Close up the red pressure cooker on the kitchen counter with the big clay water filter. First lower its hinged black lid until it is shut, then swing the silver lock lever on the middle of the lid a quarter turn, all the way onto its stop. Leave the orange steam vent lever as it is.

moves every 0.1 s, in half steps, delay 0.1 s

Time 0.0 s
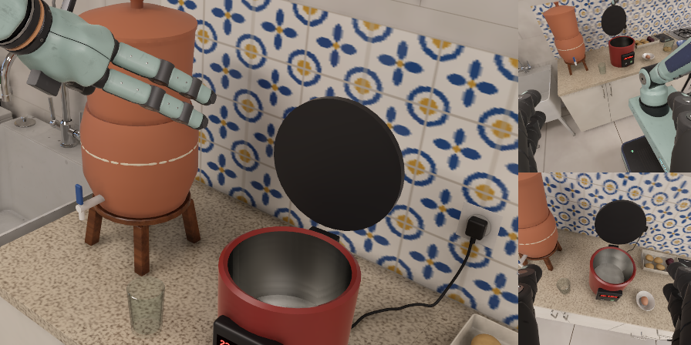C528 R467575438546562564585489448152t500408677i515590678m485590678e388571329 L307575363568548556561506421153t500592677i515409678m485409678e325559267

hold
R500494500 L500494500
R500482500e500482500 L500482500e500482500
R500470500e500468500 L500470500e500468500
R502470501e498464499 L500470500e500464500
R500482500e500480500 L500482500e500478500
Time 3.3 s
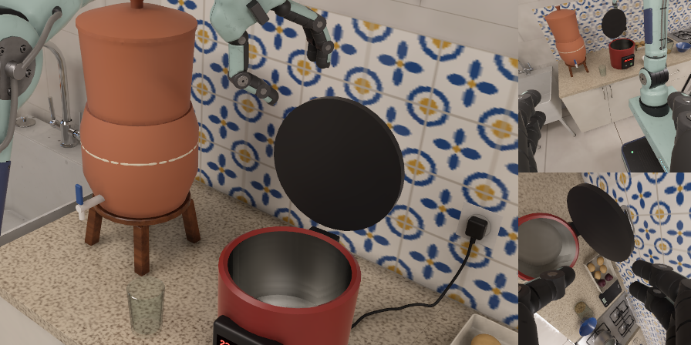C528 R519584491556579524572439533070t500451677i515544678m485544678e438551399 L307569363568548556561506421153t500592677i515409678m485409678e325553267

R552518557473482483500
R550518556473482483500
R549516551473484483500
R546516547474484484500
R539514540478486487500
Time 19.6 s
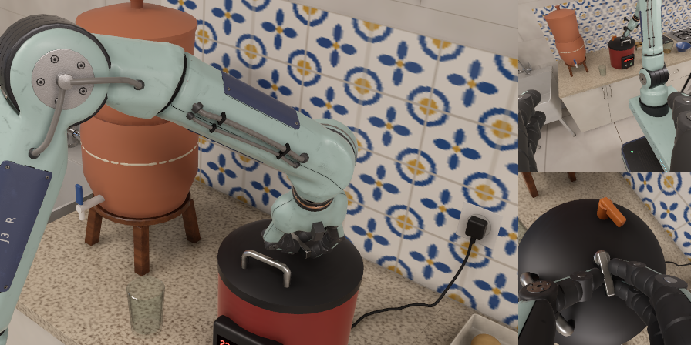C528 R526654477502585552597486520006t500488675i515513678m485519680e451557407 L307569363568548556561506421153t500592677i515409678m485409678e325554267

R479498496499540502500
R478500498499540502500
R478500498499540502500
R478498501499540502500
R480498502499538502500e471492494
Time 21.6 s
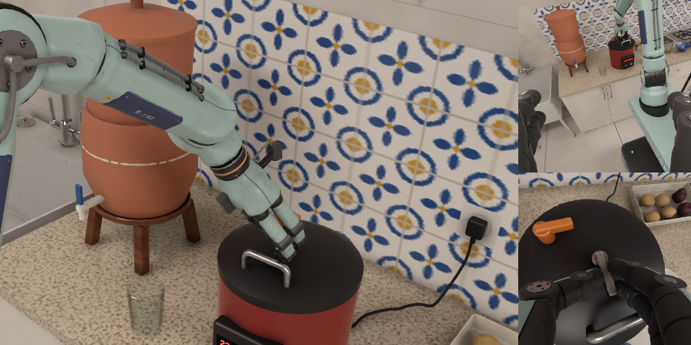C528 R518653478549585518555486418006t500488675i515512678m485522681e436552404 L307568363568548556561506421153t500592677i515409678m485409678e325553267

hold
hold
R492500502499492502500t500508497i500491497m500484495
R493500500499482502500t500501500i500499500m500498500
R496500500501476503500t500499500i500501500m500501500
R497500498501474503500
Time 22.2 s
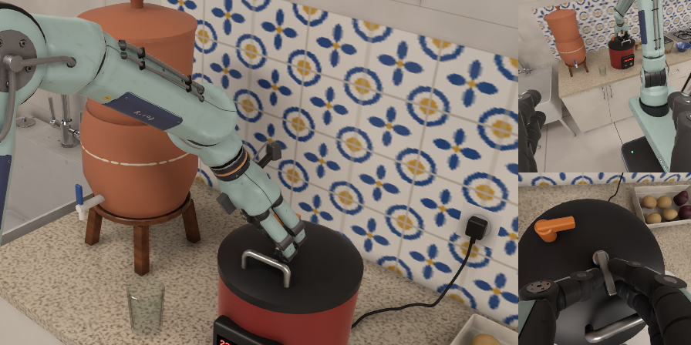C528 R518653478547585522562485423008t500488675i515515679m485522681e435552402 L307569363568548556561506421153t500592677i515409678m485409678e325553267

R499500497502474501500t500498500i500499499m500501500
R500500496500474500500t500498500i500498499
R495488492499482502500t500495500i500501498m500505499
R490474489499490502500t500490501i500507498m500505498
R482452484500490500500t500487501i500512498m500506497
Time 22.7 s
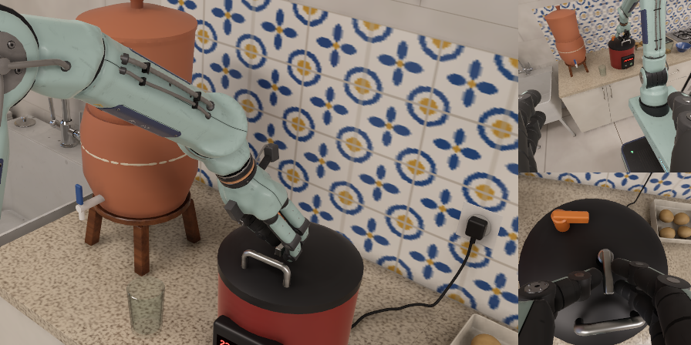C528 R517652477541586531576486437014t500484675i515517678m485525681e434550398 L307569363568548556561506421153t500592677i515409678m485409678e325553267

R474434477500486500500t500486501i500513500m500506498
R472420473500482500500t500486501i500512501m500508499
R472414473500480500500t500487501i500511501m500510500
R474420477500482500500t500488501i500511501m500510500
R478432482499486502500t500492500i500508500m500506500
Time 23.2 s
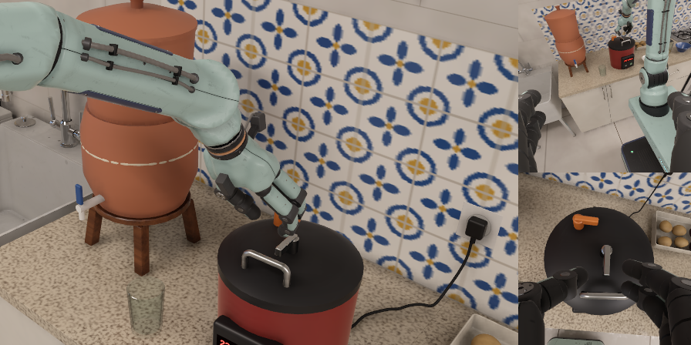C528 R511635472537585536584486447045t500466677i515532678m485534678e427548386 L307569363568548556561506421153t500592677i515409678m485409678e325553267

R487450487499492502500
R494468491499496502500
R496486495500498500500
hold
hold
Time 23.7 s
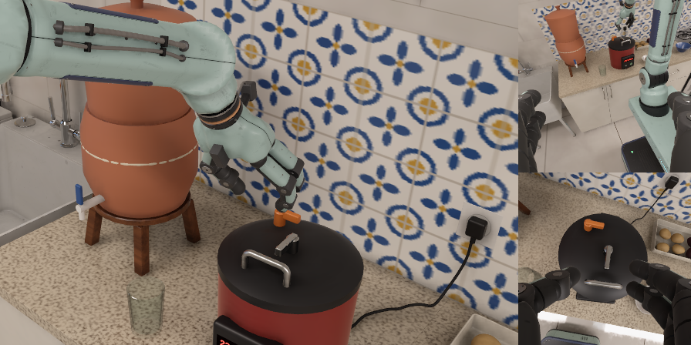C528 R508624469534586539588486454060t500458677i515540678m485540678e424547378 L307569363568548556561506421153t500592677i515409678m485409678e325553267

hold
R502500501
hold
hold
hold
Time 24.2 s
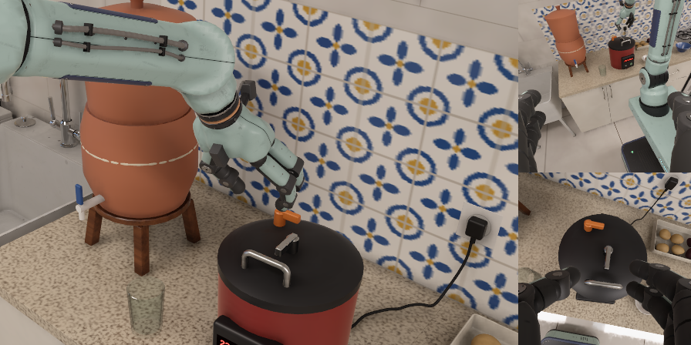C528 R508623469534586539588486454060t500458677i515540678m485540678e424547378 L307569363568548556561506421153t500592677i515409678m485409678e325553267

hold
hold
hold
hold
hold
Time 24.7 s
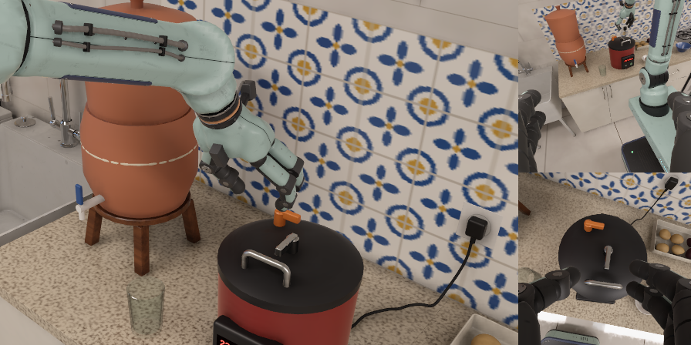C528 R508623469534586539588486454060t500458677i515540678m485540678e424547378 L307569363568548556561506421153t500592677i515409678m485409678e325553267

done
